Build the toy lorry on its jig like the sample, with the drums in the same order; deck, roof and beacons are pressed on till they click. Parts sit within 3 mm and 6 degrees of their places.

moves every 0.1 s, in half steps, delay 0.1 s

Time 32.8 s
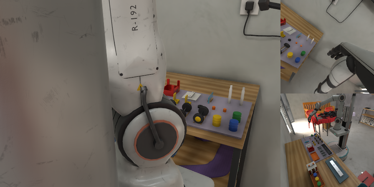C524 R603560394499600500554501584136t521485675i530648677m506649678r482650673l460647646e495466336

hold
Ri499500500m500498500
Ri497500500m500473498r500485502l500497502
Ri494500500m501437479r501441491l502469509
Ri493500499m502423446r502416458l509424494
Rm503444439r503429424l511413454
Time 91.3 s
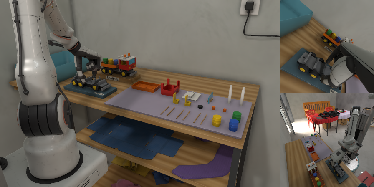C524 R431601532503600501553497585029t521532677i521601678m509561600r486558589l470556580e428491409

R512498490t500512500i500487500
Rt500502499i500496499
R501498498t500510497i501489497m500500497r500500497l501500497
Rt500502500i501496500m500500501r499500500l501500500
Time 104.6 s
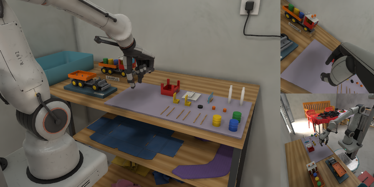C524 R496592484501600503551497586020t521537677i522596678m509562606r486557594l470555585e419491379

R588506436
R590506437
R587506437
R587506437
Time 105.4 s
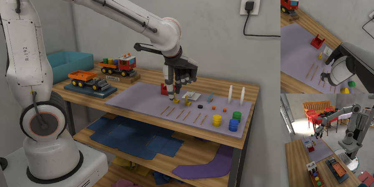C524 R535594456501600503551497586020t521537677i522596678m509562606r486557594l470555585e432489392

R588506436
R585504436
R584504438
R581510441
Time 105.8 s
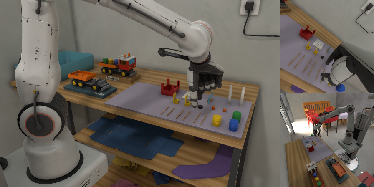C524 R554595443501600504551496586021t521537677i522596678m509562606r486557594l470555585e448491394

R570518449
R545524467
R522524484
R505514496
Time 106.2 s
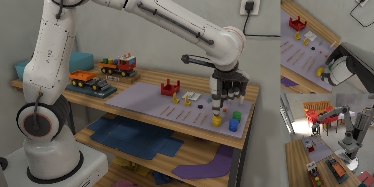C524 R569599432500600504551496586021t521537677i522596678m509562606r486557594l470555585e462495393

hold
hold
hold
hold
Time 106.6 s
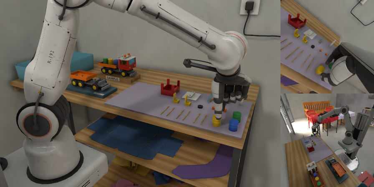C524 R570601431501600504551496586021t521537677i522596678m509562606r486557594l470555585e463495393

hold
hold
R496498503
hold
hold
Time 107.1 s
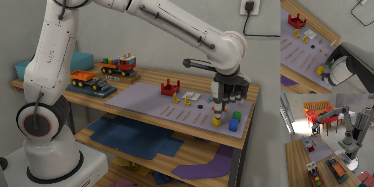C524 R570601432501600504551496586021t521537677i522596678m509562606r486557594l470555585e463495393

hold
R495504502
R489512503
R489520503498500499500
R494524503
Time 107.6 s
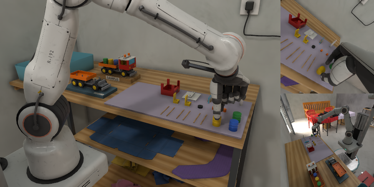C524 R569602432501600504551496586021t521537677i522596678m509562606r486557594l470555585e462495393

R497520501
R498516499t500504500i499499500
R498508499t500506500i499497500
R498504499i500496500
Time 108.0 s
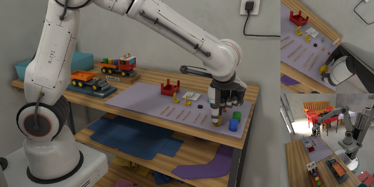C524 R568607432502600503551497586020t521537677i522596678m509562606r486557594l470555585e463495394

Rt500505500i500496500
Rt500504500i500496500
Rt500499500i499500500
Rt500502499i500496499m500500499r500500499l500500499
Rt501506498i501493498m500500496r500500496l501500496
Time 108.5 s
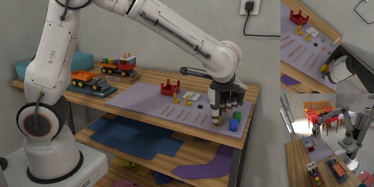C524 R568608432502600503551497586013t521543677i521593678m509561605r486557594l470555585e464496394

Rt501510497i502491497m500499495
R499496502i501492498m500500495r500500496l501501496
R497488501i501492498m500500495r500500496l501501496
R494480503m500500495r500500496
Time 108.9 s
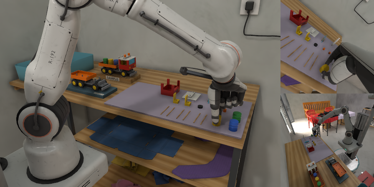C524 R568607432502600503551497586011t521544676i522591677m509561600r486557589l470556580e464496394

R478484516i501491498m500500496r500501496l501501497
R460492533m500500496r500501496l500501497
R440496550m500500496r500501496l500501497
R424496562m500500496r500501496l500501497
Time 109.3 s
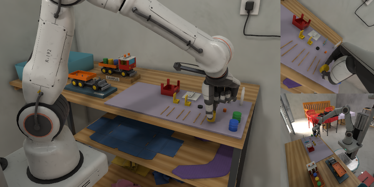C524 R563605437502600503551497586011t521544676i522591678m509562594r486558584l470557576e459494394

R417498567
R417498567m500501497r499501498l500501498
R416498569501500503500m500502498r499502498
R415498571
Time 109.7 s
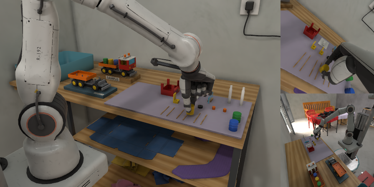C524 R545605452502600502552497586011t521544676i522591678m510562590r486559581l469559573e446490395

R416500569
R416498569
R417498567
R416498569
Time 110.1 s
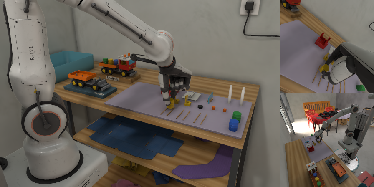C524 R527605467502600502552498586012t521544676i521591678m510563589r486560580l469559573e435489394

R416498569
R416498569
R418498565
R417494567
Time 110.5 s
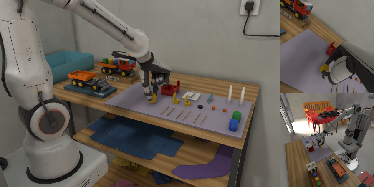C524 R509605482502600501552498586012t521544676i521591678m510563589r486560580l469559573e429489390

R416490564
R418484561
R416480560
R412476560
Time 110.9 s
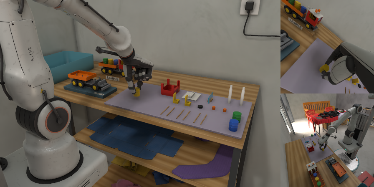C524 R491602495502600501551498586012t521544676i521591678m510563589r486560580l469559573e427489387

R412472555501500503500
R412466555
R414464552
R415462550
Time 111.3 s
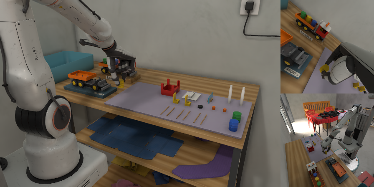C524 R472596508502600501551498586012t521544676i521591678m510563589r486560580l469559573e428489386

R413462549
R414462547
R416462548
R415462550
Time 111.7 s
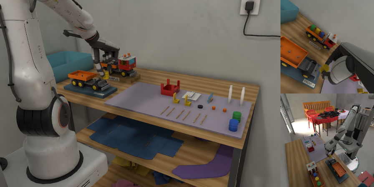C524 R453588519502600501552497586012t521544676i521591678m510563589r486560580l469559573e430489389

R413464549
R410466550
R413476549
R418488547
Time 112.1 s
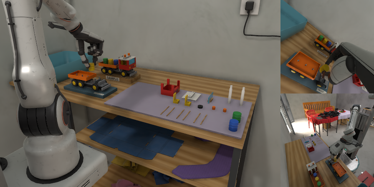C524 R433580530502600501552498586012t521544676i521591678m510563589r486560580l469559573e430489397

R435508538
R451526528
R475534514
R492532503501498503500
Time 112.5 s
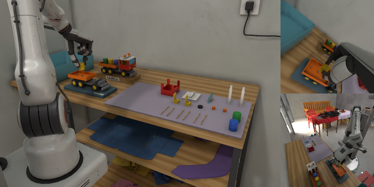C524 R420584538502600501551498586012t521544676i521591678m510563589r486560580l469559573e427491408

R501520498
hold
hold
hold
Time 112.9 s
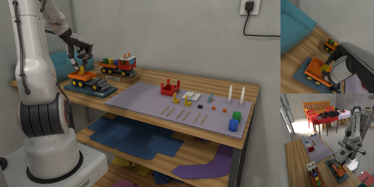C524 R419587538501600501551498586012t521544676i521591678m510563589r486560580l469559573e427491410

hold
hold
R502498496
R505498496
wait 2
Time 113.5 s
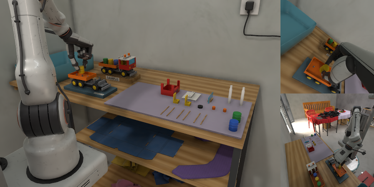C524 R420587538501600501551498586012t521544676i521591678m510563589r486560580l469559573e427491409

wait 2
R499502497498500499500
R499506497
R499508497499500497500
R501508498
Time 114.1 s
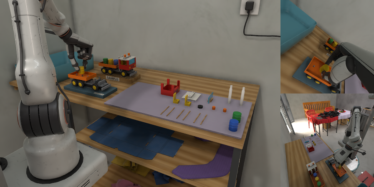C524 R420588538502600500551499586012t521544676i521591678m510563589r486560580l469559573e426491410

R501508498
R501506498
R501504498
R501506498
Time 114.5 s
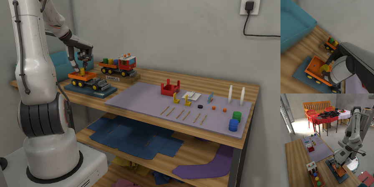C524 R420590538503600500551498586012t521544676i521591678m510563589r486560580l469559573e426491411

R501508498
R501508498
R501506498
R501504498
